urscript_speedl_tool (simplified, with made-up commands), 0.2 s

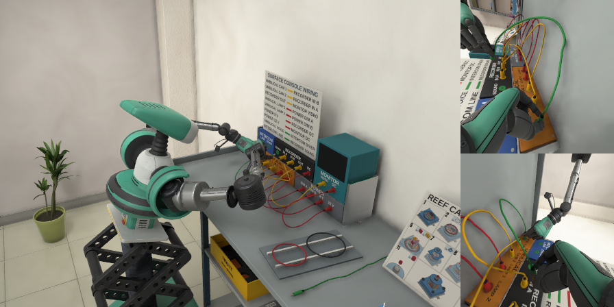R 174 796 1632, 72 50 49, -57 0 83, 0, tips 13 36 124, 16 59 125, 7 44 66, -10 42 59, -21 41 53. L 133 906 1843, 60 71 36, -52 0 86, 0, tips 14 -36 124, 16 -57 125, 7 -45 64, -10 -43 57, -21 -41 52. Base. Camera 948, 0 43 90, 100 0 0

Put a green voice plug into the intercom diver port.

right: speedl(in_tool([0.000, 0.000, 0.000, 0.00, 0.00, 0.00]), a=5)
right: rq_move(255)
right: set_thumb([0.000, 0.000, 0.000])
right: set_index([0.000, 0.000, 0.000])
right: set_middle([0.000, 0.000, 0.000])
right: set_ring([0.000, 0.000, 0.000])
right: set_little([0.000, 0.000, 0.000])
left: speedl(in_tool([-0.010, 0.001, 0.006, 0.00, 0.00, 0.00]), a=5)
left: rq_move(255)
left: set_thumb([0.004, -0.025, -0.009])
left: set_index([0.004, 0.018, -0.005])
left: set_middle([0.000, -0.001, -0.005])
left: set_ring([-0.005, -0.001, -0.006])
left: set_little([0.000, 0.000, 0.000])
set_base([0.000, 0.000, 0.00])
